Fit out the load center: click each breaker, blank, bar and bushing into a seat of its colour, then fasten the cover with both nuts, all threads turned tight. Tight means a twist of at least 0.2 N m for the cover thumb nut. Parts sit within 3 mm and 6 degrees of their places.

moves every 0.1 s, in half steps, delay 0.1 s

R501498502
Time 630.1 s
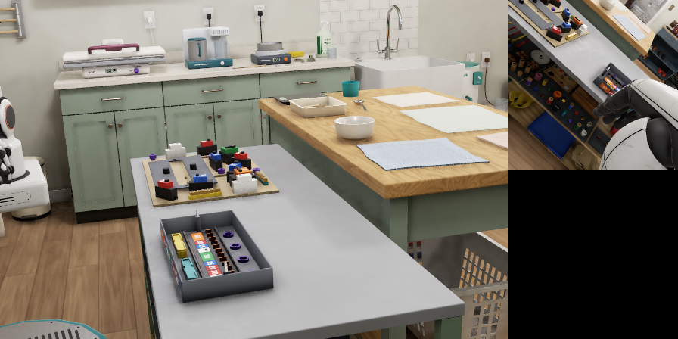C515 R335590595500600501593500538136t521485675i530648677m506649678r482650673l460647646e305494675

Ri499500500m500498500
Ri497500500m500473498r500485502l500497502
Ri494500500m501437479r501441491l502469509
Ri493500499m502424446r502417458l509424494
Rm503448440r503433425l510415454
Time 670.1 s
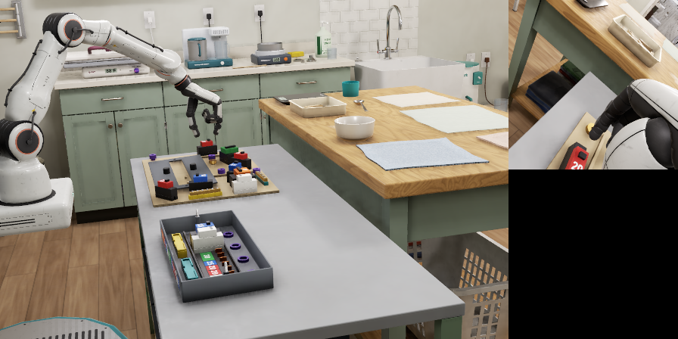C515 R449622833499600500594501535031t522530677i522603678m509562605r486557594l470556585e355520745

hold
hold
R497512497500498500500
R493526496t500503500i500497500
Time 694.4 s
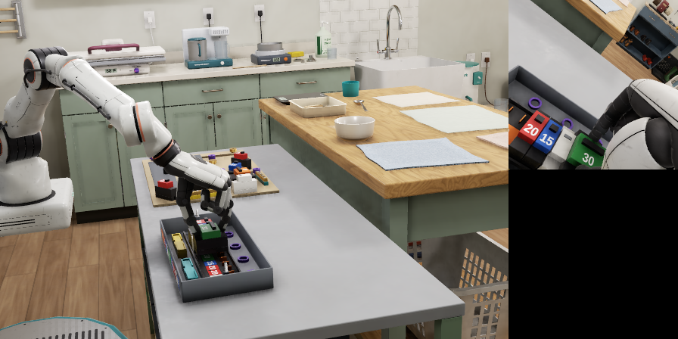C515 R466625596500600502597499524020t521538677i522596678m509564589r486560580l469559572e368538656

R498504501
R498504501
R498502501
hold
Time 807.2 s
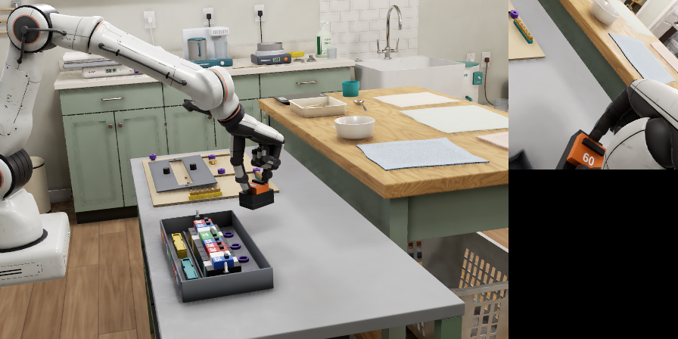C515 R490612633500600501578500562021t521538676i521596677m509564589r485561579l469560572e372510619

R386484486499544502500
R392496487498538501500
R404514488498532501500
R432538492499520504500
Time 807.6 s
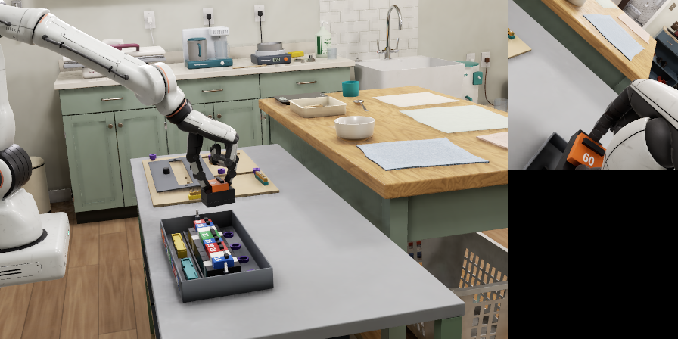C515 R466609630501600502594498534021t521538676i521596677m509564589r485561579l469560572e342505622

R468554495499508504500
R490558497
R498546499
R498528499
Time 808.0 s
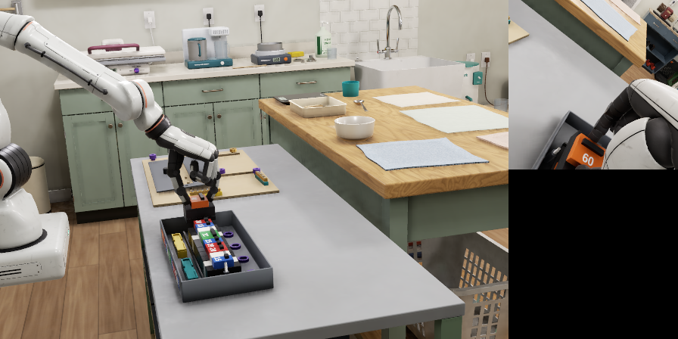C515 R457620629500600502597499524021t521538676i521596677m509564589r485561579l469560572e337505623

R499510498
hold
hold
hold
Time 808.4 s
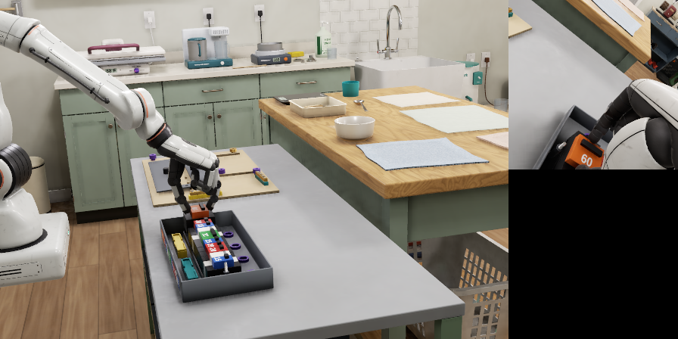C515 R457624629500600501597500524021t521538676i521596677m509564589r485561579l469560572e339505623

R502502494499498498500
R503506490499498496500
R500504492
R499500496
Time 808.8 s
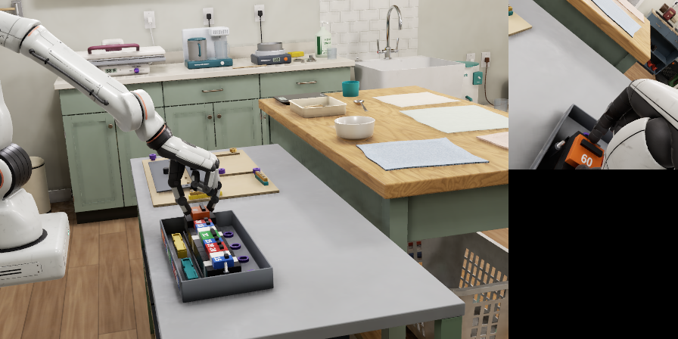C515 R457624628501600501597499525021t521538676i521596677m509564589r485561579l469560572e340505623

R499500498
R500504500
R500506500
R500506500
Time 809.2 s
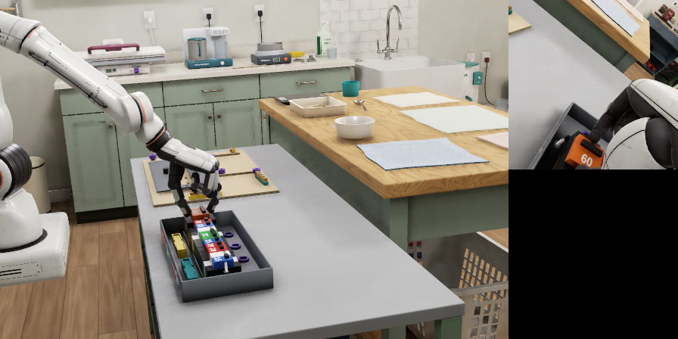C515 R457625627502600501597498525021t521538676i521596677m509564589r485561579l469560572e340505623

hold
hold
hold
R498510499
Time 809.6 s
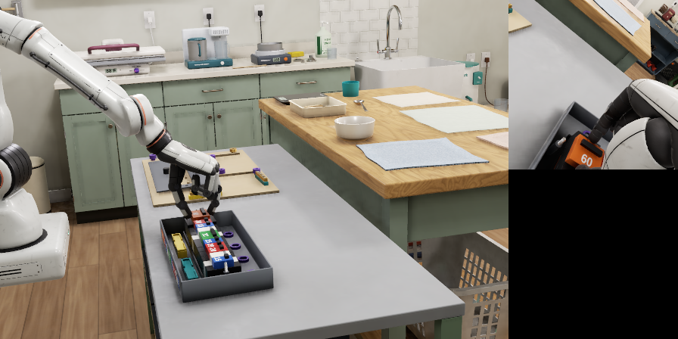C515 R457626628502600501597498525021t521538676i521596677m509564589r485561579l469560572e341505623

R498522499t500513497
R500526500
R498526499
R498526499
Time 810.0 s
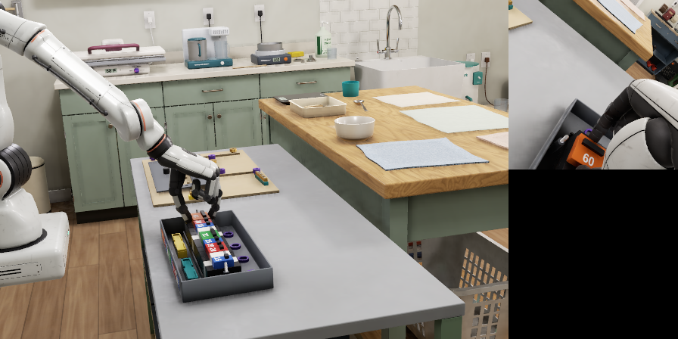C515 R457629627502600501597498525021t521537676i521595677m509564589r485561579l469560572e343505622

R498528499
hold
hold
R498516501
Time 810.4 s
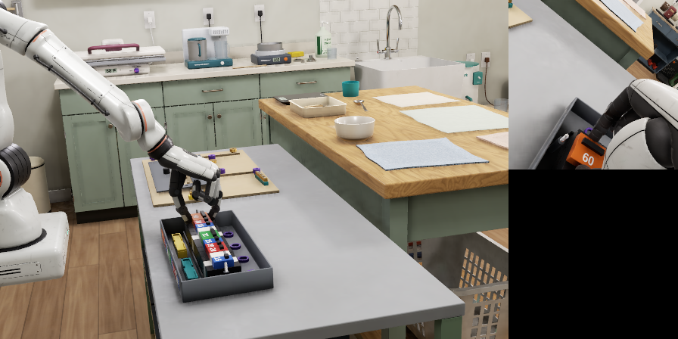C515 R457630627501600501597499525021t522538675i522595677m509564589r485561579l469560572e345505622

R496504501
R498496501
R498492501
R498492499499500498500
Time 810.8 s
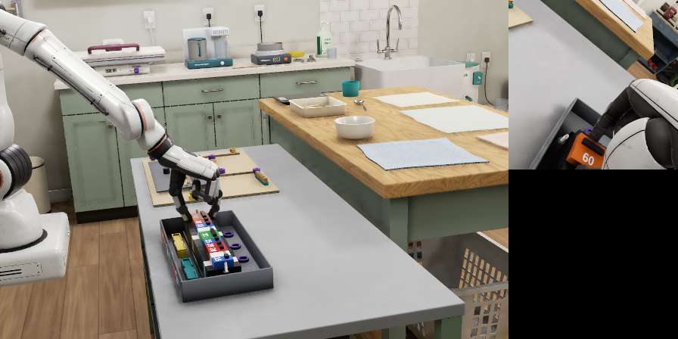C515 R457629627501600501597499525021t521538676i521596677m509564589r485561579l469560572e343505622

hold
hold
hold
R498498499t501509498i501490498
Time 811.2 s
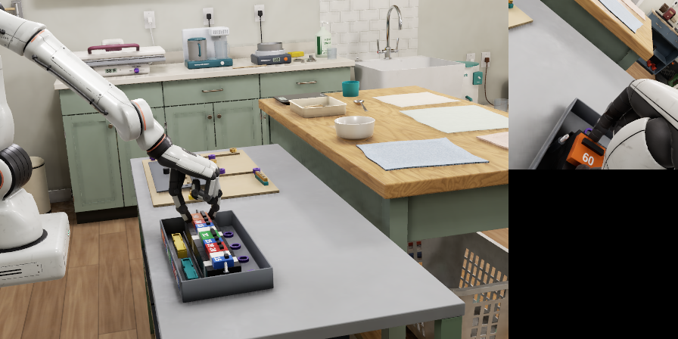C515 R457629627502600500597498525021t521538676i521596677m509564589r485561579l469560572e343505622

Rt500503499i500497499
Rt500499500i500501500
Rt500499500i500501500
Rt500498500i500501500
Rt500498500i500502500
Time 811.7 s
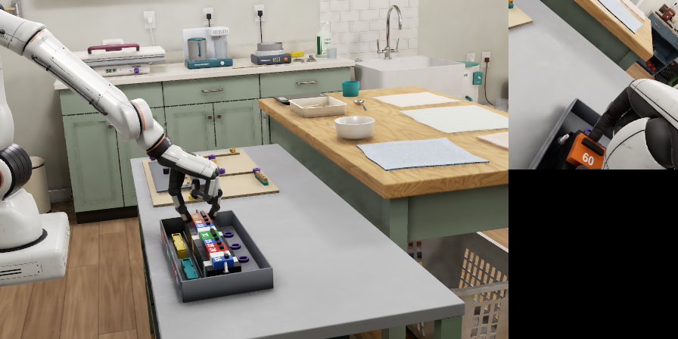C515 R457629627502600500597498525023t521537676i521598678m509564589r485561579l469560572e343505622

Rt500497500i500502500
Rm500500501r500500501l500500501
Rt500497500m500499507r500499502l500499502
Ri500501500m500499508r501497508l500497507
R500500500t500498500m500500508r501498505l501495507
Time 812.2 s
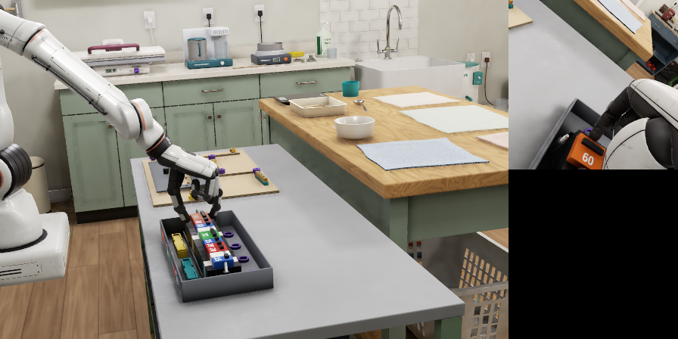C515 R457629627502600500597498525028t521533676i521601678m509563594r486560581l468559574e342505622

Rm500500504r501498509l501498507
Rm500500503r500499507l501501504
Rm500500503r499499506l501501504
Rm500500503
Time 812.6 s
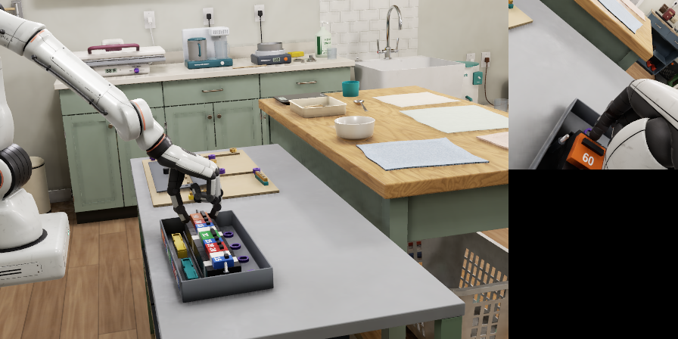C515 R457629627502600500597498525029t521532676i521602678m509563600r487557592l469556582e343505622

R500488500m500500503
R500468500m500500503l500499501
R498454499
R498450499m500499502
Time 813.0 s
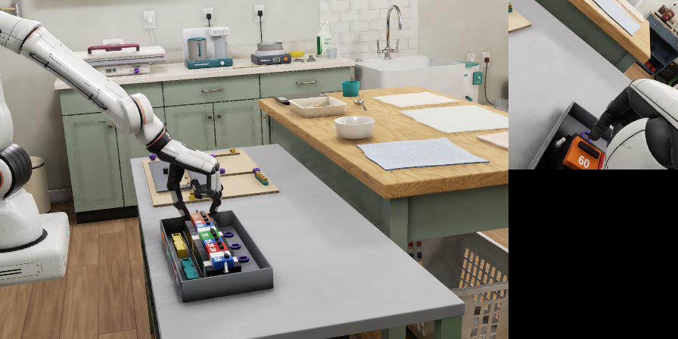C515 R457625628502600500597498525029t521532676i521602678m509563603r486557593l469555584e340505623

R499462498
R499484498
R500498500
hold
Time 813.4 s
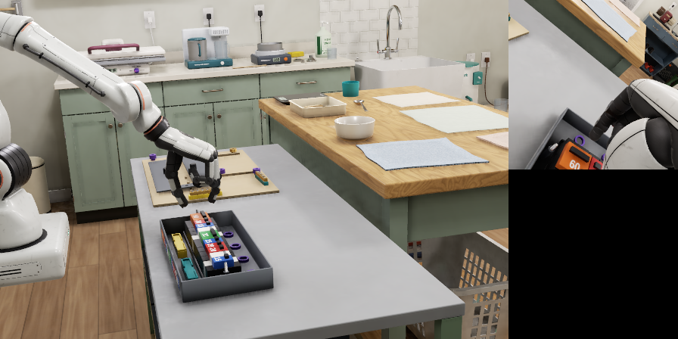C515 R457619627502600500597498525029t521532676i521602678m509562605r486557593l469555585e335505623

hold
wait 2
R502500501
hold
hold
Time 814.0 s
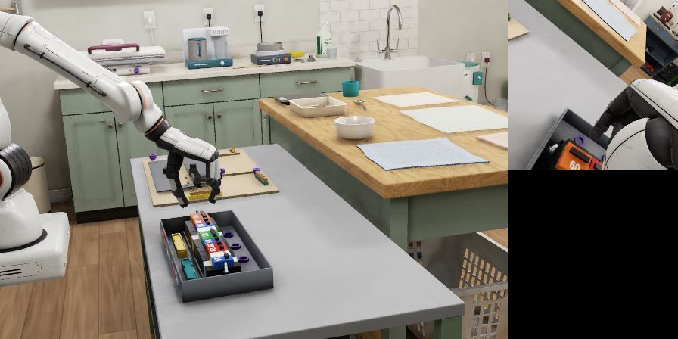C515 R457619628502600500597498525029t521532676i521602678m509562605r486557593l469555585e336505623

hold
B500503500
B500511500
B500523500
B500534500
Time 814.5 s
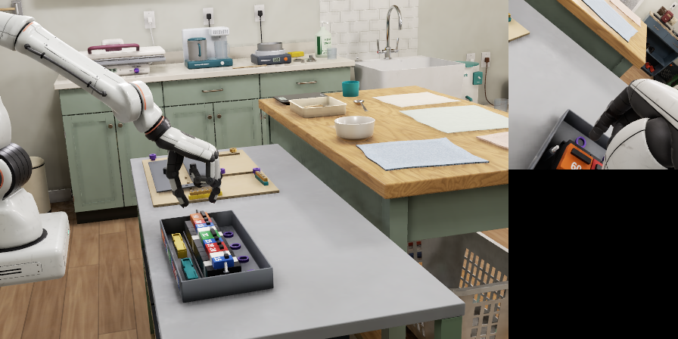C515 R457619629502600500597498525029t521532676i521602678m509562605r486557593l469555585e336505625

B500545500
B500553500
B499559500
B499562500
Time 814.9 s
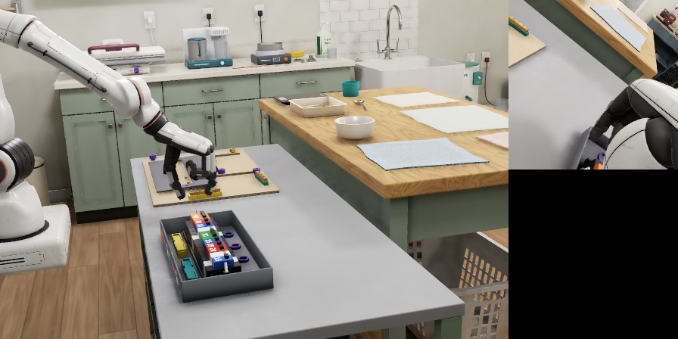C515 R453619647502600501597498525029t521532676i521602678m509562605r486557593l469555585e332505643

B500565500
B500565500
B500562500
B500557500
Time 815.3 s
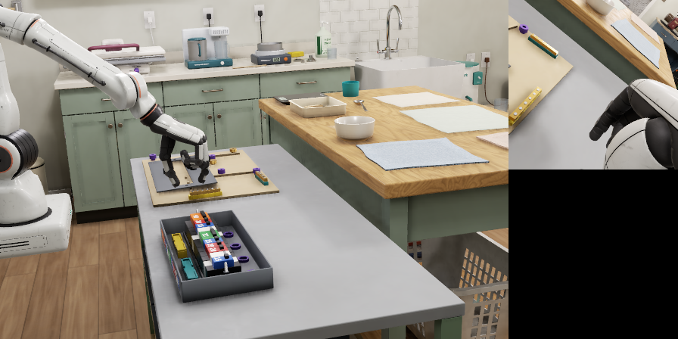C515 R447619675502600500597498525029t521532676i521602678m509562605r486557593l469555585e325505670

B500550500
B499541500
B499530500
B500518500
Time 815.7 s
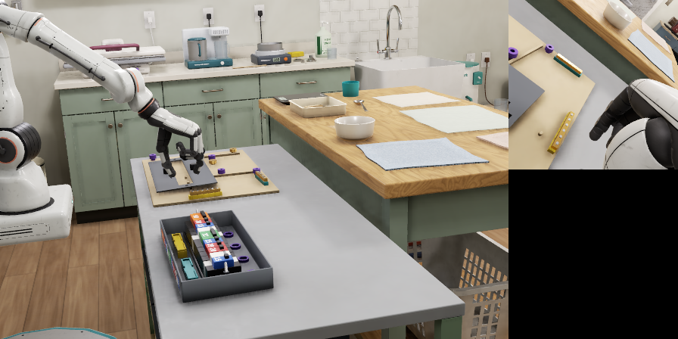C515 R442619696502600500597498525029t521532676i521602678m509562605r486557593l469555585e320505692

hold
hold
hold
hold
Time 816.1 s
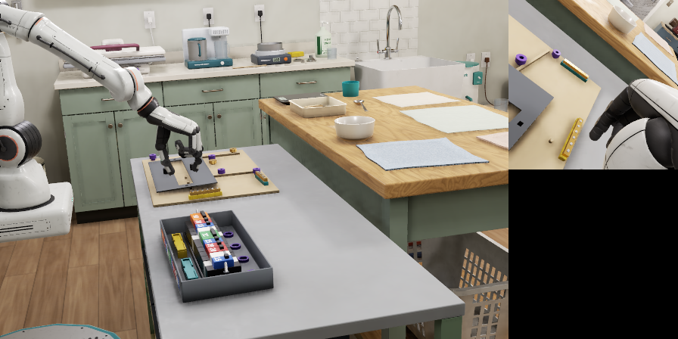C515 R441619700502600500597498525029t521532676i521602678m509562605r486557593l469555585e319505696

R501500502t500498501i500502501
R516500509t500492501i500507501
R533500517499498502500t501487500i500512500
R547506525t501484500i500515500
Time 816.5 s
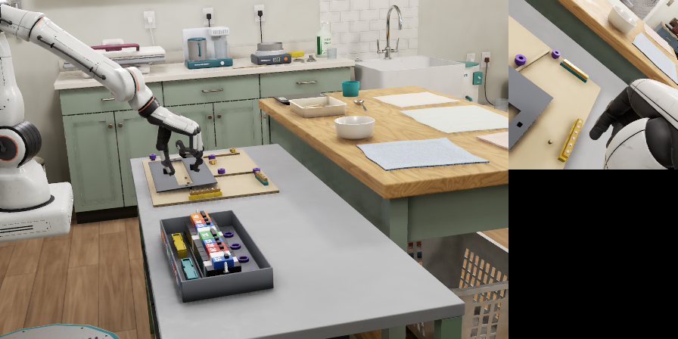C515 R442619701502600500597498525033t521529677i521605679m509562605r486557593l469555585e321505696

R554514529501498502500t500483500i500517500
R545530525502496501500t500483500i500516500
R529540516502496501500
R514540510
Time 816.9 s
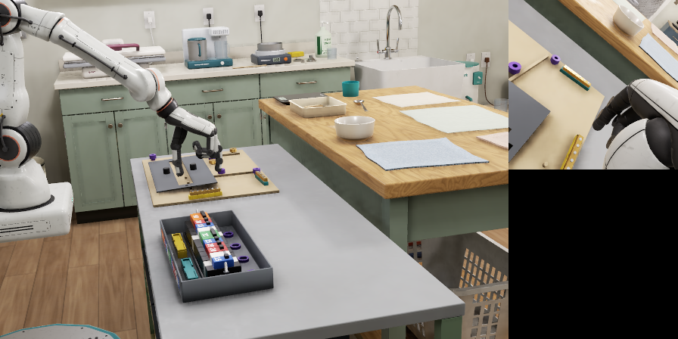C515 R453623707499600500596501527065t521508677i521626679m509562605r486557593l469555585e334505695

R505532504
R498518499
hold
hold
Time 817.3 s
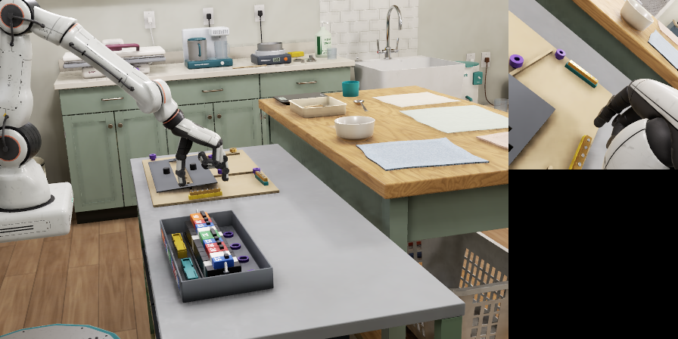C515 R455630708499600501596501528073t521502677i521630678m509562605r486557593l469555585e341506695

hold
R501510498
R502520494500502500500t500503500i500499500
R501526496
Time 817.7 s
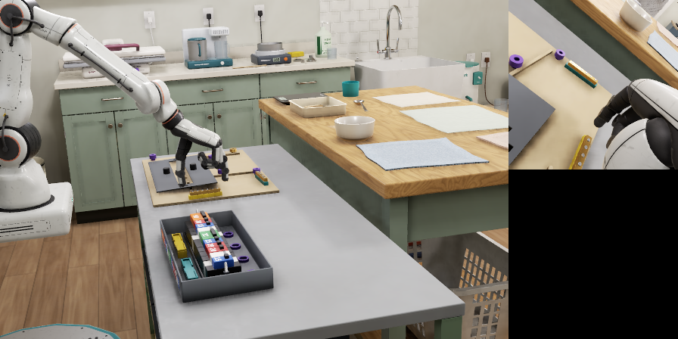C515 R455630708499600501596500528073t521502677i521630678m509562605r486557593l469555585e341506695

R499524498t500508501i500494501m500500498r500500498l501501498
R498520499t500501500i500501500m500500501r500500501l501500500
R498516499t500505500i500497500m500500499r500500499l501500499
Rt500498499i500502499m500500501r500500501l500500501
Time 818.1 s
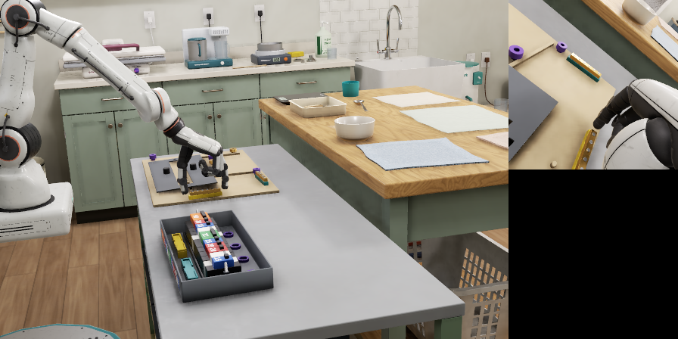C515 R455636707499600501596501527066t521507677i521627679m509562604r486557593l470556583e345507695

Rt500501500i500499500
R500498500t500497500i500501500
Rt500503500i500498500
Rt500505500i500497500
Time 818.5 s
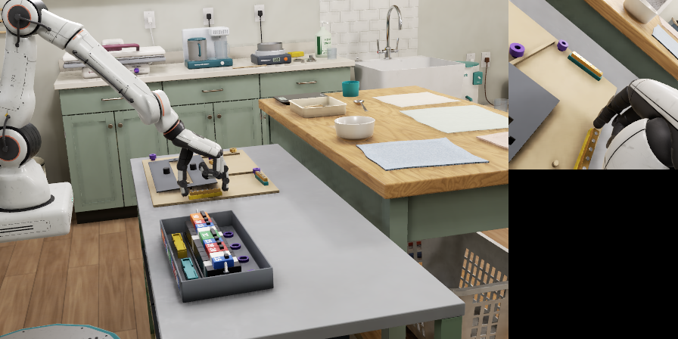C515 R455637707499600501596501527067t521507677i521628678m509562605r486557594l469556584e346507695

hold
Rt500505500i500497500
Rt500504500i500497500
Rt500504500i500497500
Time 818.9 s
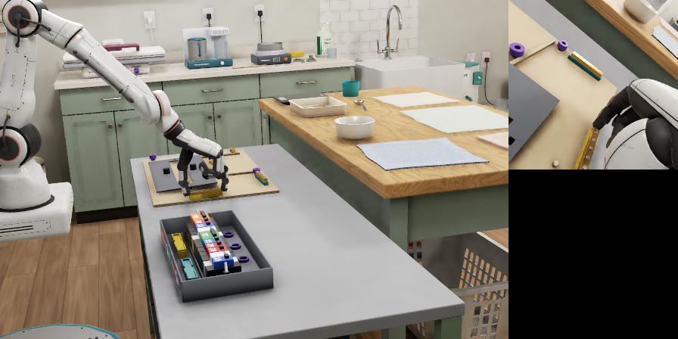C515 R455637707499600501596501527059t521512677i521624678m509562605r486557594l469556584e346507695

Rt500502500i500499500
Rt500508500i501493500m500500497r500501497l501500498
Rt500513500i501487500m500499495r500500496l501501496
Rt501514499i501486500r500500496
Rt501516499i501484500m500500495r500500496l501501496
Rm500500495r500500496l501501497
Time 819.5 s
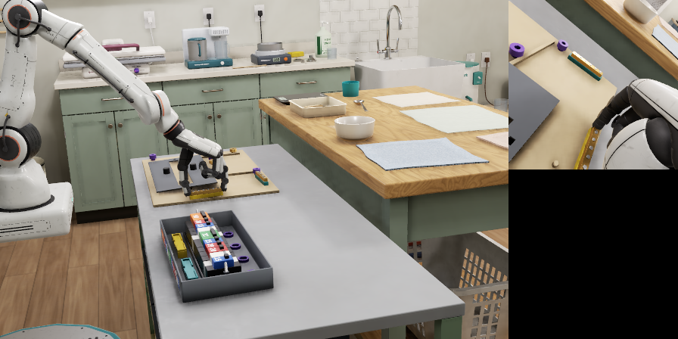C515 R455637707499600501596501527056t521514677i521623678m509561601r486557590l470556581e346507695

Rm500500496r500501496l501501497
Rm500500496r500501496l500501497
Rm500500496r500501496l500501497
R499494498
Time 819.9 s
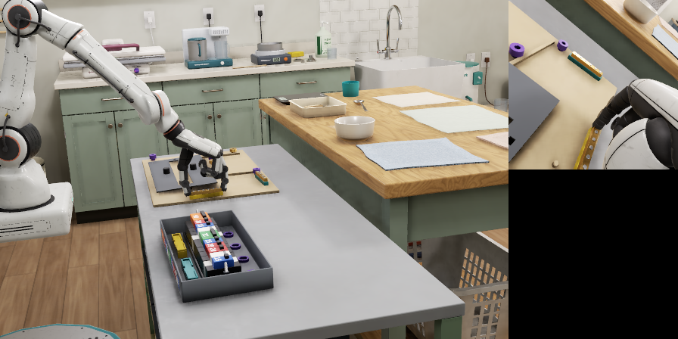C515 R455637707499600501596501527056t522515677i522623678m509561595r486558585l470558577e346507695

R498474493500502500500m500501497r499501497l500501497
R498452485501506498500
R495442459502518501500m500502498r500502498
R490444429503530503500
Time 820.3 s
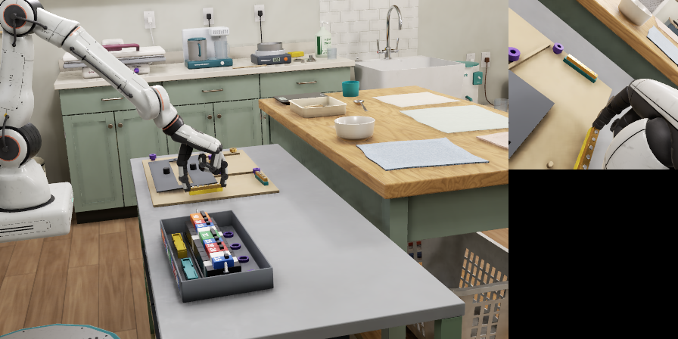C515 R455632706500600501597500525056t522515677i522623678m509562591r486559581l469559573e342506695

R489452402506542502500m500501499r500502499
R487464387508550502500
R486472384507554504500
R486472384505558504500
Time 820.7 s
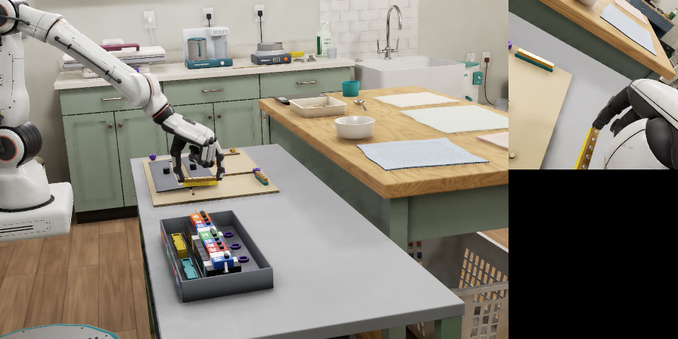C515 R453622687500600506600500496057t522515677i522623678m509564589r486561580l469559573e332505694

R486472391504558501500
R486476392504558499500
R486480392504556499500
R486484391504558499500
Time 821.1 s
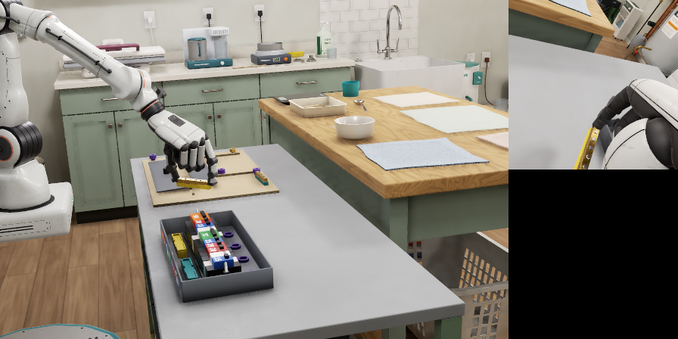C515 R450616664504599513589503455057t522515677i522623678m509564589r486561580l469559573e329505694

R486492391502558499500
R485498388503558497500
R483500386503556497500
R483500381501554496500
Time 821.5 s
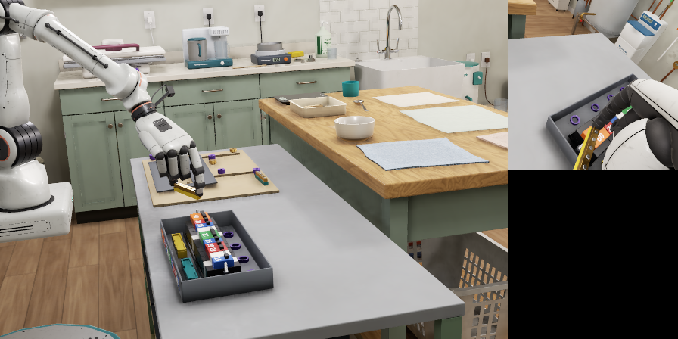C515 R448614641512598516562505422057t522515677i522623678m509564589r486561580l469559573e332505692

R483510386501550496500
R486524401499542498500
R489546433498528499500
R495560464498514499500
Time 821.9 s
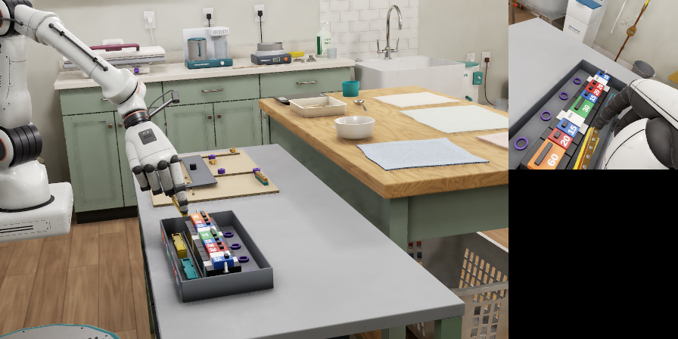C515 R446616617520597513531506405057t522515677i522623678m509564589r486561580l469559573e339506687

R497558487
R499546498496502499500
R498524501
hold
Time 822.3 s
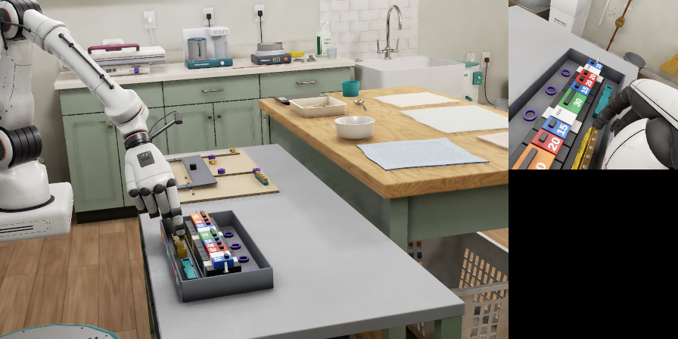C515 R445628612521597511525506403057t522515677i522623678m509564589r486561580l469559573e346508682

R498500501
R499500502
R499500502
R498508501500502500500
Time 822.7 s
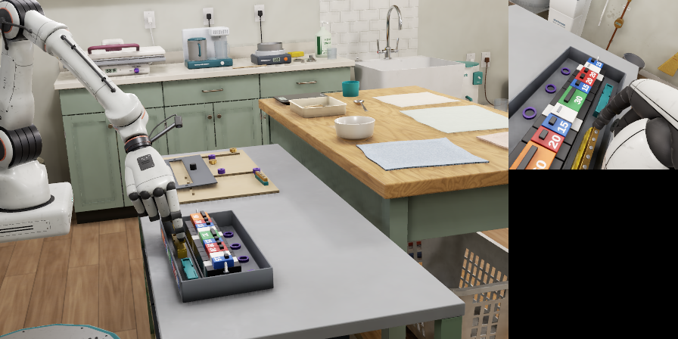C515 R445629612522597511525505403057t522515677i522623678m509564589r486561580l469559573e346508682

R496516501501502498500
R496518501
R498510499
R499504496
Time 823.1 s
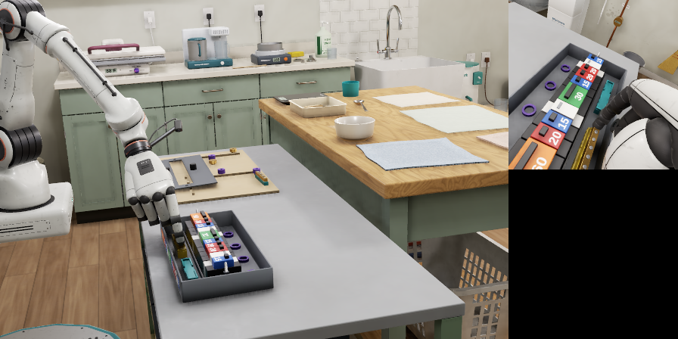C515 R445632612522597511524505403057t522515677i522623678m509564589r486561580l469559573e347509681

R500500494
R499500496498500499500
R499500502496500499500
R499500504494500498500
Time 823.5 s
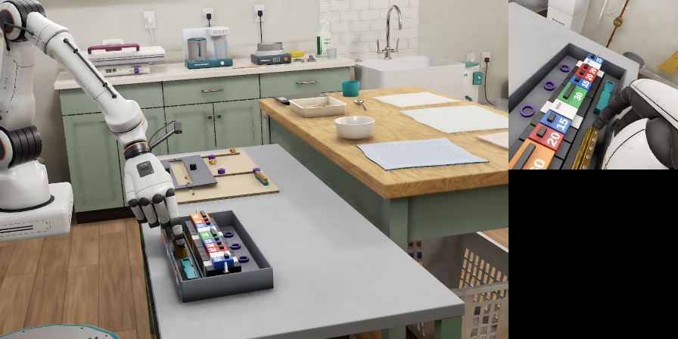C515 R445633611523597510524504403057t521514677i522622678m509564589r486561580l469559573e348509681

R497502503
R495502503498502499500
R494500500498502501500
R498500501497500512500
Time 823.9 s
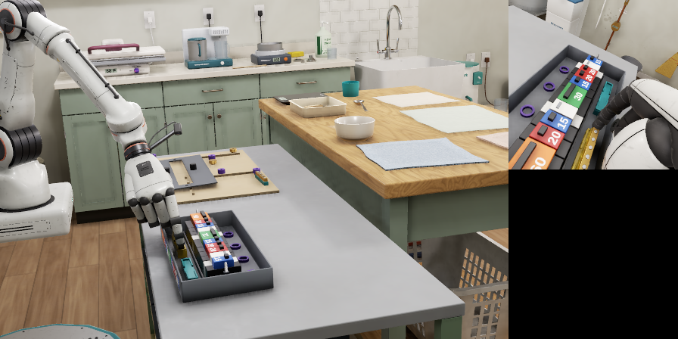C515 R445633612523597507524501403057t522514677i522622678m509564589r486561580l469559573e347509681

R503500503494500521500
R509502506493500527500
R511502505493500525500
R507502504497500518500
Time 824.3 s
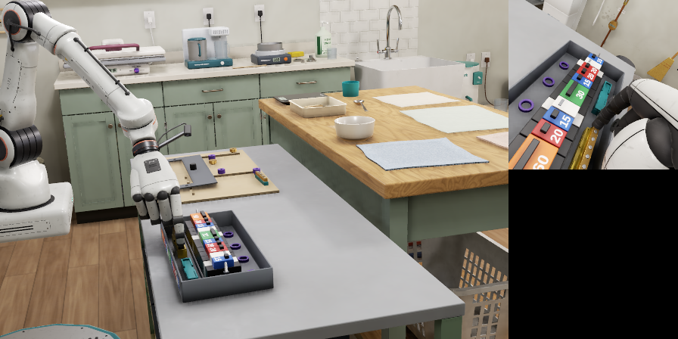C515 R445633612511599503524500403057t523514677i522622679m509564589r486561580l469559573e351510681

hold
hold
hold
R498502501
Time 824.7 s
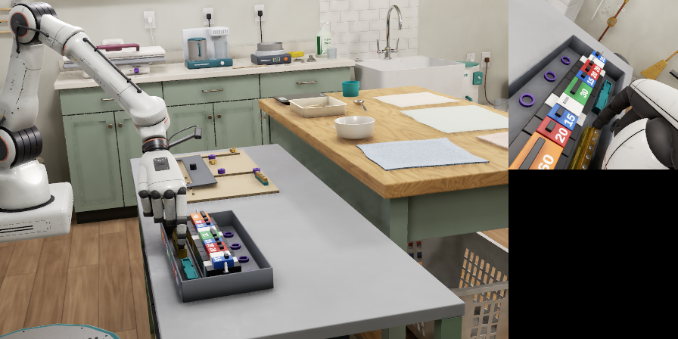C515 R446633612503600502524501403057t522515677i522622678m509564589r486561580l469559573e355511680

R498504501
R498512501
R498522501
R498528501
R498534501
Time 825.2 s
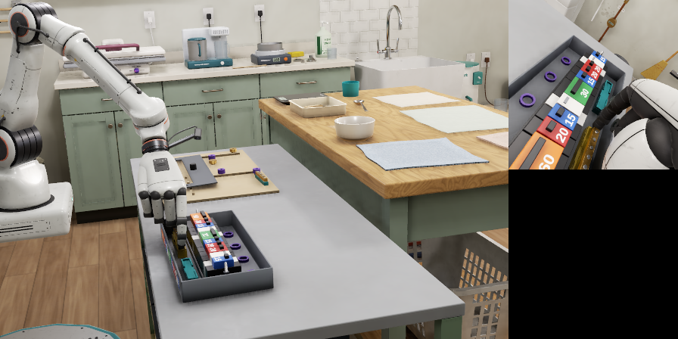C515 R446634612504600501524500403057t522514677i521622678m509564589r486561580l469559573e355511680

hold
R495530503
R495518503t501511500i501491500m500500501
R495504503t501507500i501495500m500500503r500499502l501499502
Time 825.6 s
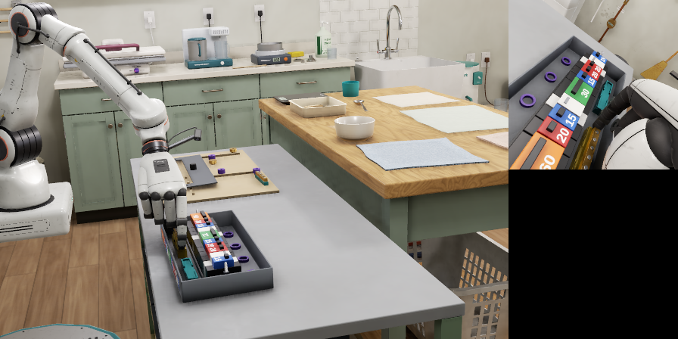C515 R446634612504600501524500403058t521514676i521622678m509564589r486561580l469559573e356512680

R497498503t500507500m500499504r500499504l501499503
R498494501t500508500i501492500m500499504l501499503
R498492501t500509500i500489500
Rt500510499i500488500
